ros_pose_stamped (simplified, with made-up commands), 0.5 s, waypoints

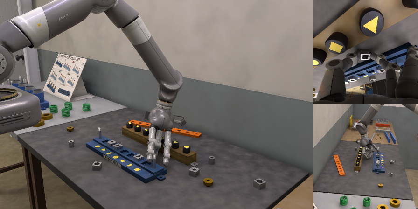R 542 -148 877, -28 7 -96, -56 -82 11, 22, tips 0 -24 175, 30 117 164, 0 21 177, -30 119 162. Camera -182 -915 1382, 67 69 -29, 71 -70 0
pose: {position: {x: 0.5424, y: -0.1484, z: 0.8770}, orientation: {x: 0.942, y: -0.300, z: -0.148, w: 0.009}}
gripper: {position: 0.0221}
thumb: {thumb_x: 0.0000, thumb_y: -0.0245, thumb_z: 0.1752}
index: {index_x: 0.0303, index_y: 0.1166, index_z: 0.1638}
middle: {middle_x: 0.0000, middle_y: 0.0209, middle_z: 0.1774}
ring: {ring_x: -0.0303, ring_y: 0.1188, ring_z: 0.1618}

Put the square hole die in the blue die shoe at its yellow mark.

pose: {position: {x: 0.5388, y: -0.1504, z: 0.9184}, orientation: {x: 0.942, y: -0.300, z: -0.148, w: 0.010}}
gripper: {position: 0.0082}
thumb: {thumb_x: 0.0000, thumb_y: -0.0189, thumb_z: 0.1739}
index: {index_x: 0.0303, index_y: 0.1018, index_z: 0.1730}
middle: {middle_x: 0.0000, middle_y: 0.0139, middle_z: 0.1754}
ring: {ring_x: -0.0303, ring_y: 0.1038, ring_z: 0.1719}
